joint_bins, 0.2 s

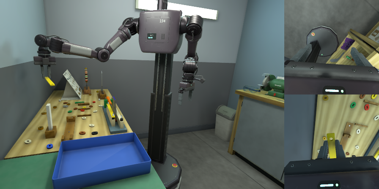R joints 35 25 20 61 29 -105 62, 525 -566 1079, 0 -1 -100, -86 52 -1, 19. L joints -47 -3 2 135 7 -88 58, 222 240 970, 0 0 -100, 93 -36 0, 110. Torso joints 930. Base. Camera 1208 342 1252, -90 -36 -26, -38 92 5

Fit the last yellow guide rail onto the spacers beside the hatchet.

119 119 122 147 122 121 116 0 128 128 128 128 128 128 128 255 128 128 128 128
